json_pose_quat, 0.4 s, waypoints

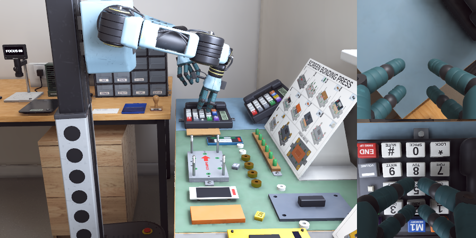R 387 46 61, -30 4 -95, 13 99 1, 2, tips 19 -9 131, 19 9 131, -19 9 131, -19 -9 131. L 374 287 111, 21 -23 -95, -74 -68 0, 25, tips 19 20 131, 19 -21 131, -19 -21 131, -19 20 131. Base. Camera 110 -1344 501, 12 94 -33, 99 -13 -2
{"right": {"position": [0.387, 0.046, 0.061], "rotation": [0.153, -0.065, -0.986, -0.013], "gripper": 0.002, "thumb": [0.019, -0.009, 0.131], "index": [0.019, 0.009, 0.131], "middle": [-0.019, 0.009, 0.131], "ring": [-0.019, -0.009, 0.131]}, "left": {"position": [0.374, 0.287, 0.111], "rotation": [0.063, 0.904, -0.397, 0.143], "gripper": 0.025, "thumb": [0.019, 0.020, 0.131], "index": [0.019, -0.021, 0.131], "middle": [-0.019, -0.021, 0.131], "ring": [-0.019, 0.020, 0.131]}, "base": [0.000, 0.000, 0.000]}

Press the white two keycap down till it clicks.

{"right": {"position": [0.386, 0.045, 0.055], "rotation": [0.156, -0.064, -0.986, -0.012], "middle": [-0.019, 0.010, 0.131], "ring": [-0.019, -0.009, 0.132]}, "left": {"thumb": [0.019, 0.021, 0.132], "middle": [-0.019, -0.020, 0.131], "ring": [-0.019, 0.021, 0.131]}}
